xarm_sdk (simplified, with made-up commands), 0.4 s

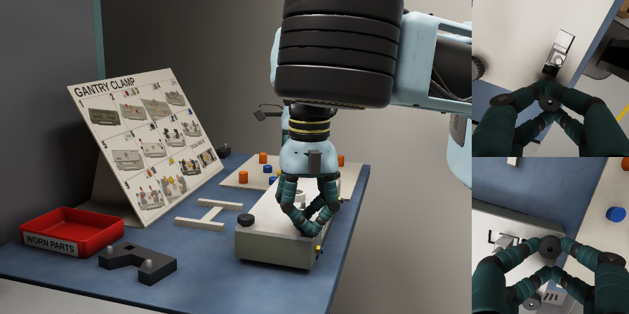R 411 -148 76, 0 0 -100, 29 -96 0, 18, tips 19 -17 130, 19 17 130, -19 5 126, -19 -4 126. L 328 146 77, 0 0 -100, -92 -40 0, 0, tips 19 -1 127, 19 -8 133, -19 0 127, -19 8 132. Base. Camera 200 834 370, 32 -91 -26, -94 -33 0
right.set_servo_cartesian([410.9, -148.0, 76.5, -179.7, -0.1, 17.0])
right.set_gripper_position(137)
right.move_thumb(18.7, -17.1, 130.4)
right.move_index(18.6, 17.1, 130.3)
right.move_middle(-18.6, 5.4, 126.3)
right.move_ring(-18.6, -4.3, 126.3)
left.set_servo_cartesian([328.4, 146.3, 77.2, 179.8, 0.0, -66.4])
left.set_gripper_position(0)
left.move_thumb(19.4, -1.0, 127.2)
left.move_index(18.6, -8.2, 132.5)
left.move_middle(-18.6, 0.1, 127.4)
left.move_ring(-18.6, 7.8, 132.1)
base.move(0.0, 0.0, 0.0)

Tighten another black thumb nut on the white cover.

right.set_servo_cartesian([408.4, -142.0, 77.1, -179.8, 0.0, -6.2])
right.set_gripper_position(34)
right.move_thumb(18.7, -14.1, 129.4)
right.move_index(18.6, 12.1, 129.3)
right.move_middle(-18.6, 2.4, 125.3)
right.move_ring(-18.6, -1.3, 125.3)
left.set_servo_cartesian([329.8, 145.8, 76.7, 180.0, 0.1, -128.2])
left.move_thumb(18.4, -21.1, 113.5)
left.move_index(18.6, 32.2, 99.0)
left.move_middle(-18.6, 30.6, 101.8)
left.move_ring(-18.6, -32.4, 98.8)
base.move(-0.1, 0.1, 0.0)
